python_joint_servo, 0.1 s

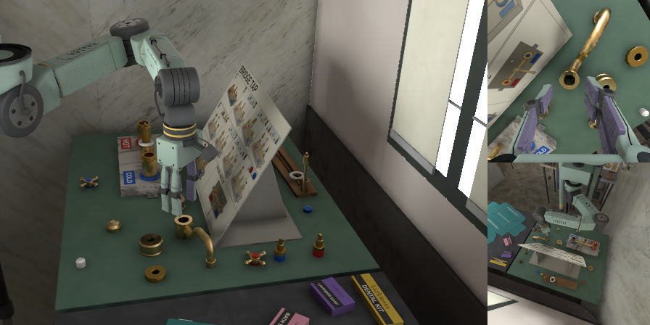R joints -47 97 82 132 -101 -91 141, 554 -120 848, 0 0 -100, -73 -69 0, 51. Torso joints 612. Base. Camera 427 -1116 1456, 22 86 -46, 97 -24 2
arm.servo_j([-0.816, 1.700, 1.434, 2.309, -1.760, -1.589, 2.454])
arm.gripper.move(0.051)
torso.move(0.612)
base.move(0.000, 0.000, 0.000)

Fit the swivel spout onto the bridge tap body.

arm.servo_j([-0.796, 1.679, 1.466, 2.305, -1.722, -1.579, 2.534])
